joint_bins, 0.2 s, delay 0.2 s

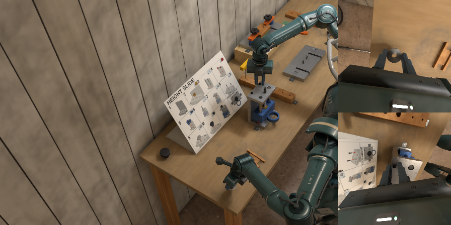R joints 121 13 -116 83 -57 79 126, 480 -38 198, -1 -1 -100, -92 -39 1, 18. L joints 85 102 -97 128 -104 63 26, 342 422 58, 31 -2 -95, -5 -100 0, 39. Torso joints 333. Base. Camera -235 1193 1531, 52 -46 -72, -77 -62 -15

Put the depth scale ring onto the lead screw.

130 128 133 124 129 135 111 64 134 105 142 133 137 146 141 0 128 128 128 128
